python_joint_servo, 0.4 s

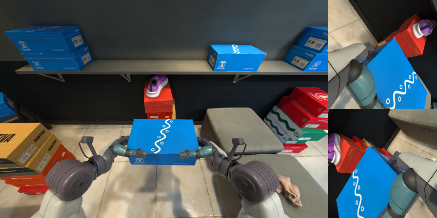R joints 29 12 0 143 32 -76 95, 584 -94 628, 34 89 -29, 67 -45 -59, 119, tips 21 -44 130, 30 158 131, 6 160 131. L joints 29 16 -1 143 33 -75 97, 588 104 632, 35 -89 -30, -68 -45 57, 119, tips 21 44 130, 30 -159 131, 6 -160 131. Torso joints 161. Base. Head 0 42. Camera 304 1 1100, 74 0 -67, 0 -100 0
right.servo_j([0.501, 0.216, -0.008, 2.504, 0.556, -1.333, 1.660])
right.gripper.move(0.119)
right.move_thumb(0.021, -0.044, 0.130)
right.move_index(0.030, 0.158, 0.131)
right.move_middle(0.006, 0.160, 0.131)
left.servo_j([0.511, 0.273, -0.010, 2.502, 0.572, -1.308, 1.691])
left.gripper.move(0.119)
left.move_thumb(0.021, 0.044, 0.130)
left.move_index(0.030, -0.159, 0.131)
left.move_middle(0.006, -0.160, 0.131)
torso.move(0.161)
base.move(0.000, 0.000, 0.000)
head.move(0.001, 0.734)

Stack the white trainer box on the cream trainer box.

right.servo_j([0.510, 0.229, -0.013, 2.467, 0.688, -1.290, 1.614])
right.move_index(0.031, 0.143, 0.140)
right.move_middle(0.008, 0.134, 0.142)
left.servo_j([0.519, 0.285, -0.017, 2.466, 0.703, -1.262, 1.646])
left.move_index(0.029, -0.143, 0.140)
left.move_middle(0.008, -0.133, 0.142)
base.move(0.010, -0.055, 0.000)
head.move(0.004, 0.735)
